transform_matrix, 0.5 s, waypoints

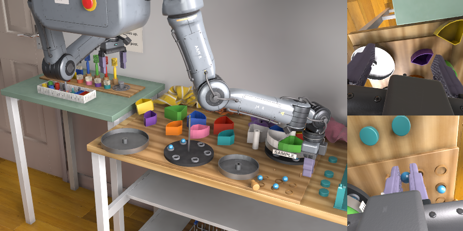R 308 -616 69, 0 -1 -100, -100 1 0, 16. L 439 265 257, -1 0 -100, 95 -32 0, 94. Base. Camera -1008 -799 830, 81 43 -41, 47 -88 1
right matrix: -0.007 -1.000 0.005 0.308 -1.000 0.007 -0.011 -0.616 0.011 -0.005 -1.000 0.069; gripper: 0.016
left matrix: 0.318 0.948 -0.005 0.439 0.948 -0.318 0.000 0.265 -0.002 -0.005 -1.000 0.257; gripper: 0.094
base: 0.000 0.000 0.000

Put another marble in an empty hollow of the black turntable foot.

right matrix: -0.070 -0.998 0.001 0.267 -0.998 0.070 -0.009 -0.499 0.009 -0.002 -1.000 0.074; gripper: 0.000
left matrix: 0.318 0.948 -0.005 0.439 0.948 -0.318 0.000 0.266 -0.001 -0.004 -1.000 0.257
